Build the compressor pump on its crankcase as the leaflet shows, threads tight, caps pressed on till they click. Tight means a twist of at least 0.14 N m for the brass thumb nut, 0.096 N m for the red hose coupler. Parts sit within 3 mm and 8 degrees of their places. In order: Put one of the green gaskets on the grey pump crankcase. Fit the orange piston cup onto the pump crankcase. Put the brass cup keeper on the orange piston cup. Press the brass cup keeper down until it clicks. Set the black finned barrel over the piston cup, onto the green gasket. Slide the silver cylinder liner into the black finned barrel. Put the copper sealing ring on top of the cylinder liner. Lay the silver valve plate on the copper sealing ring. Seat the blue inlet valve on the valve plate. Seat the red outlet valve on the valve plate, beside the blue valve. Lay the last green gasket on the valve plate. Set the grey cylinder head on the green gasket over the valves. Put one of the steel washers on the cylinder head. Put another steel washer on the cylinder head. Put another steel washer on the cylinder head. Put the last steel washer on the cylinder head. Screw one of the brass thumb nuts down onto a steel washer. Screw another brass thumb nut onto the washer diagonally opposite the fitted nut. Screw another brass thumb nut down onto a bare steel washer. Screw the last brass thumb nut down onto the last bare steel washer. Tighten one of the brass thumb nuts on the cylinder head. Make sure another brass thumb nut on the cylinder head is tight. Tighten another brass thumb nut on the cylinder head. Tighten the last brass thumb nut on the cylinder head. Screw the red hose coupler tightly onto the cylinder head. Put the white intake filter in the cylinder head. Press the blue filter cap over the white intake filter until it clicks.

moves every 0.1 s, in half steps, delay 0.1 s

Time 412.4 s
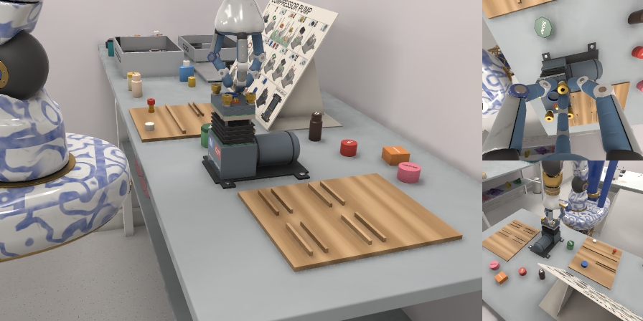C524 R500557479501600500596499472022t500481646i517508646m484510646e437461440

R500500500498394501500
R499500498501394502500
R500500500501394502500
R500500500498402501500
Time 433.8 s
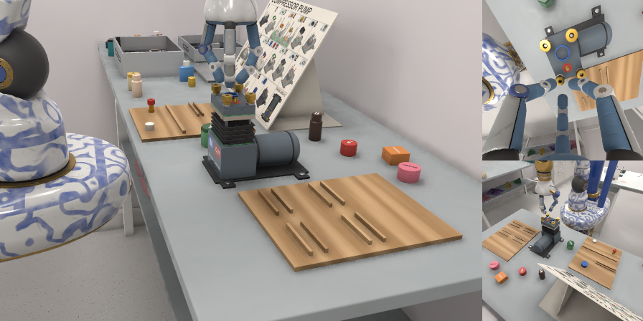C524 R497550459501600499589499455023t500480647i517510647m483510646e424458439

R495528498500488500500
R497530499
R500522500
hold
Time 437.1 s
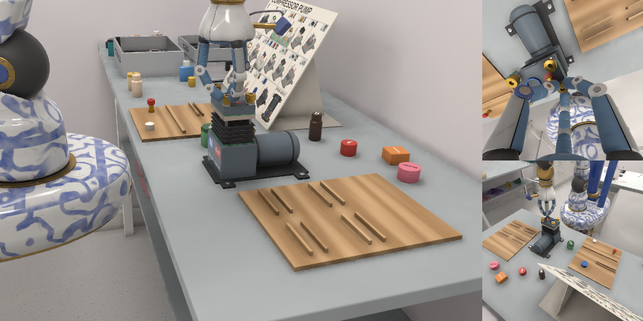C524 R496557459500600499442500418011t500486646i514501646m492510645e425458439

R499500498500486500500t501517490i472505487m509476487
R497498499t501517490m510475487
Rt501517490i473504487
Rt501517490
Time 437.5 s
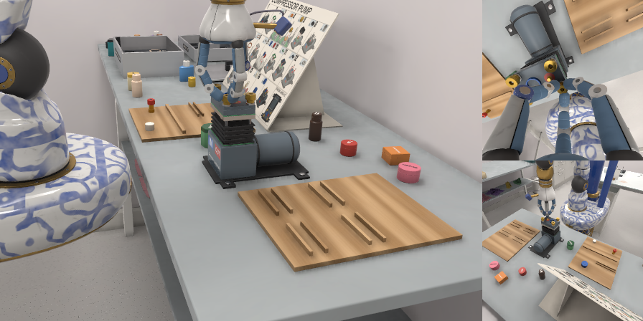C524 R496557459501600499445500416011t500486646i513503646m490509646e425458439

R500500500t501517490
Rt501518490
Rt501518490i488492492
Rt501517491i500485497m514491491
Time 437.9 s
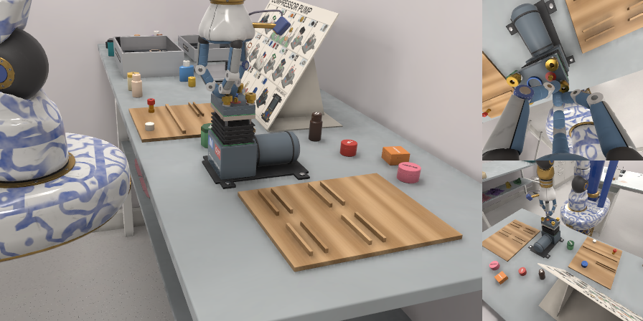C524 R496557460501600500445500416008t500489645i491509636m491492641e425458439

R497496493t500514493m516505494
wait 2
Ri498495497m515503492
R498500495t500512493i501495499m513504494
Rt500503497i511500504m504509500
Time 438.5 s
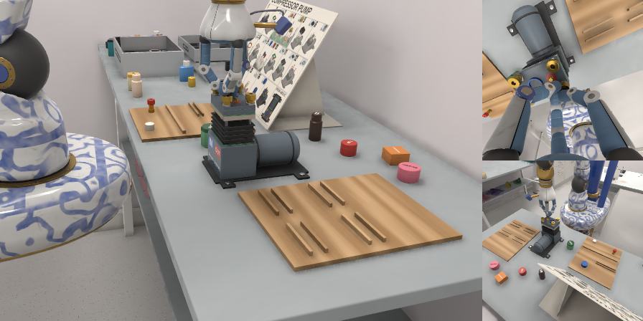C524 R496557460501600500445500417005t500489646i494503637m491491641e425458439

Rt500493500i521506508m493516504
Rt500490501i524508509m489518506
Rt500491501i523510509
Rt500495501i522509509m495510503
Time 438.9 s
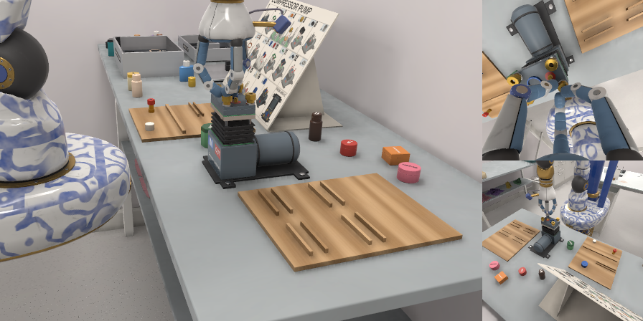C524 R496557459501600500445500417008t500483646i503504639m486502643e425458439

Rt500499500i522509509m499504501
Rt500501500i523509510
R501494497i523510510m501500500
R502474499t500501500i524510511m501499500
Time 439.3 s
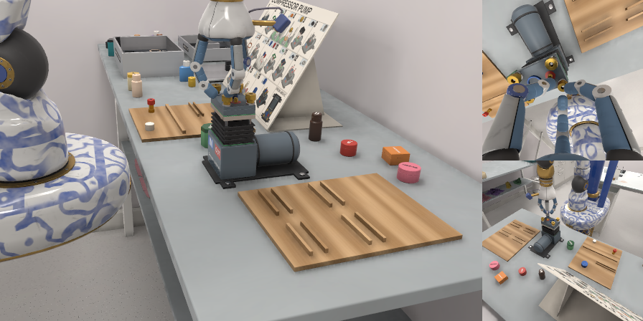C524 R496556459501600499445500417022t500479647i511507642m481511646e425458439

R503466507500480500500t500501500i507504503
R502470519500450500500i492497498
R506484528498426501500t500501500i487495496m501499500
R509494535498412501500
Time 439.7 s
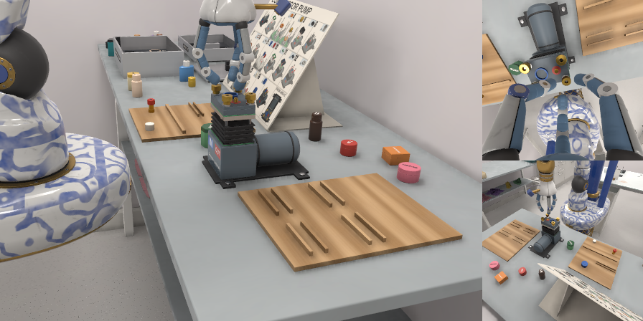C524 R496550461501600499460500408032t500480646i527514650m482510646e423458439

R508500538499406503500
R508500536501404502500
R509500535500404500500
R508500536500406500500
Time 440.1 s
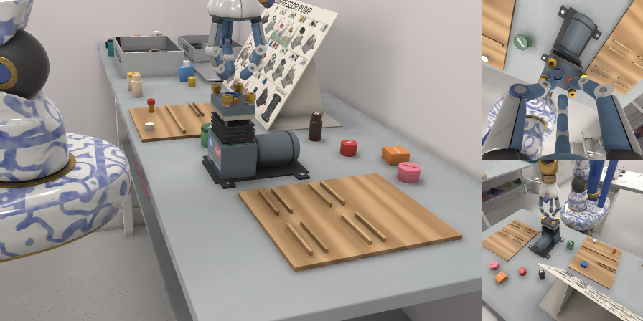C524 R498550470500600499538499408024t500481646i518510647m483510646e427459440

R509502533501410502500
R507504530501418502500
R505512522500440500500
R502520514500466500500
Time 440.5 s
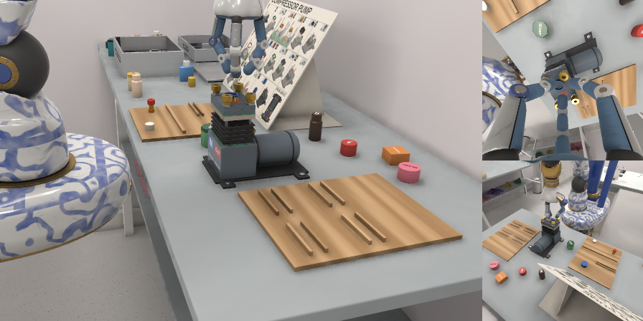C524 R500550477499600499586500450024t500481646i518510647m483510646e432460442

R501528508500484500500
R502532504
R500524500
hold
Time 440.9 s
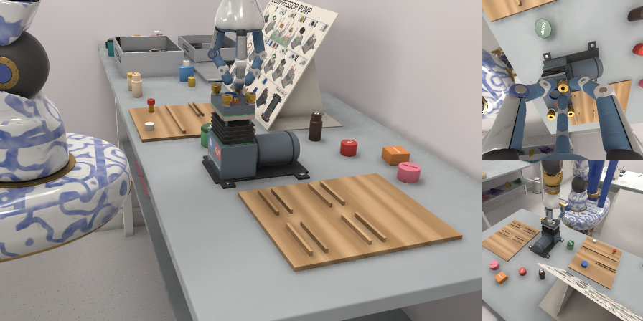C524 R500557479499600499592500460024t500481646i518510647m483510646e435460443

hold
Ri499499499
R502500499500502500500t500505500i495497499m504498500
R503500501500504500500i495497500
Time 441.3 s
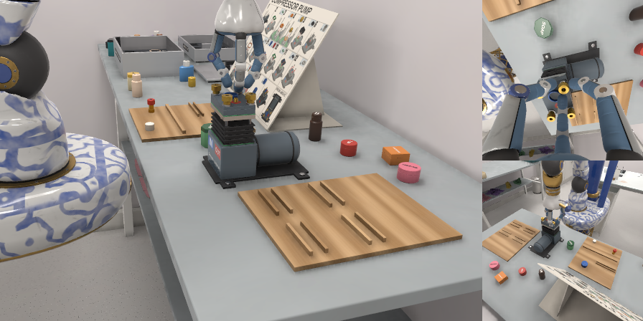C524 R500557479500600499591500460023t500481646i517510647m483510646e435460443

R503498501500506500500t500505500
R500498500500508500500t500505500i496498500m504498500
R500500500500510500500t500500499i495497500m504498500
R500500500500516500500t500502499i498499499m501499499
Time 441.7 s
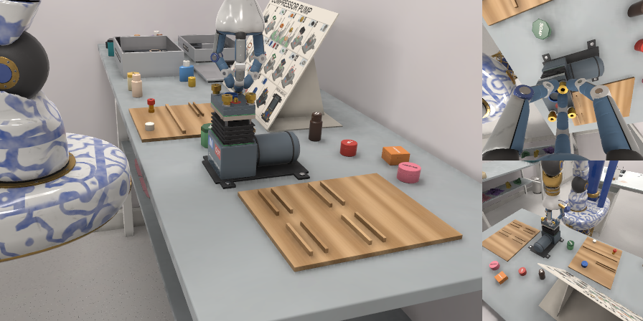C524 R500557479500600499589500455015t500485647i513508647m486508647e436461443

R501500497500530500500t500508496i490494494m509495495
R501500497500544500500t500515493i483491489m516491490
R499500498500552500500t500514493i483492490m514491491
R500498496502554499500t500513494i484494491m512491492
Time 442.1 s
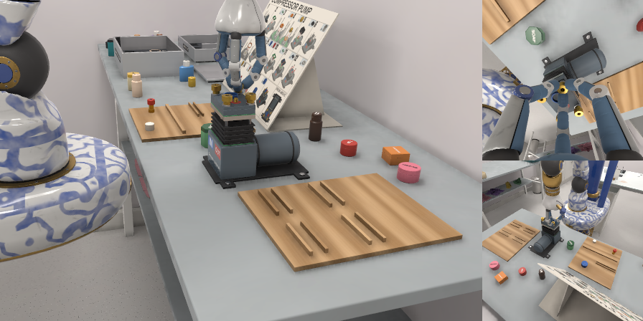C524 R500557479499600499574500433012t500486646i513505646m489508646e436461443

R500498496499552498500t500514493i481494489m513489491
R499498498499552498500t500515492i478495488m514487490
R499498498500552500500t500517491i475495486m515485489
R498498496500552500500i475496486m514483488
